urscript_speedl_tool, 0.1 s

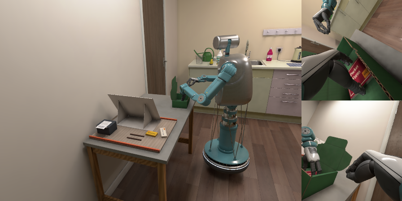R 401 634 2019, -63 64 -44, -73 -68 6, 0, tips 13 40 123, 22 48 125, 4 50 125. L 292 744 1817, -26 96 9, -33 0 -94, 85, tips 15 5 125, 21 -95 126, 4 -96 126. Base. Camera 771, -2 37 93, 100 6 0

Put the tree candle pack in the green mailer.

speedl(in_tool([0.000, 0.000, 0.000, 0.00, 0.00, 0.00]), a=5) # right
rq_move(254) # right
set_thumb([0.000, 0.000, 0.000]) # right
set_index([0.000, 0.000, 0.000]) # right
set_middle([0.000, 0.000, 0.000]) # right
speedl(in_tool([-0.037, 0.020, -0.194, -0.07, 0.06, -0.03]), a=5) # left
rq_move(70) # left
set_thumb([0.000, 0.000, 0.000]) # left
set_index([0.000, -0.032, 0.000]) # left
set_middle([0.000, -0.038, 0.000]) # left
set_base([0.000, 0.000, 0.00])
